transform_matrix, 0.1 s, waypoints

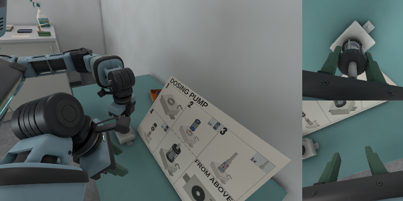R 496 -235 167, 47 2 -88, 4 -100 0, 50. L 548 -17 77, 1 1 -100, 74 67 1, 46. Base. Camera 477 -435 515, 33 73 -60, 93 -35 9
right matrix: 0.881 0.037 0.472 0.496 0.031 -0.999 0.020 -0.235 0.473 -0.003 -0.881 0.167; gripper: 0.050
left matrix: -0.672 0.741 0.007 0.548 0.741 0.672 0.005 -0.017 -0.001 0.009 -1.000 0.077; gripper: 0.046
base: 0.000 0.000 0.000

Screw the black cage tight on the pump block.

right matrix: 0.879 0.042 0.474 0.496 0.034 -0.999 0.026 -0.235 0.475 -0.007 -0.880 0.168
left matrix: -0.627 0.779 0.009 0.547 0.779 0.627 0.009 -0.018 0.001 0.012 -1.000 0.077; gripper: 0.035
